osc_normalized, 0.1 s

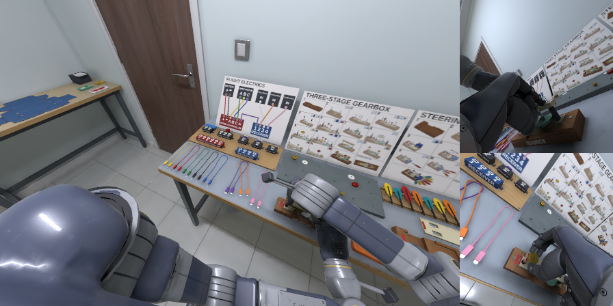R 442 -40 81, 0 0 -100, 100 -5 0, 18, tips 14 29 124, 24 62 125, 6 62 125, -10 42 56, -22 42 51. L 431 -148 71, 80 27 -54, -50 -18 -84, 0, tips 21 -44 80, 22 -47 124, 6 -43 74, -10 -40 66, -22 -38 60. Base. Camera 104 35 573, 64 31 -70, 43 -90 0

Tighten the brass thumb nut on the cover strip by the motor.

[0.000, 0.000, 0.000, -0.006, 0.012, 0.218, 0.56, 0.000, -0.009, 0.001, 0.002, 0.013, 0.000, 0.000, 0.007, 0.001, 0.000, 0.000, 0.000, 0.000, 0.000, 0.000, 0.000, 0.000, 0.000, 0.000, 0.000, 0.000, 1.00, 0.000, 0.000, 0.000, 0.000, 0.000, 0.000, 0.000, 0.000, 0.000, 0.000, 0.000, 0.000, 0.000, 0.000, 0.000, 0.000, 0.000, 0.000]
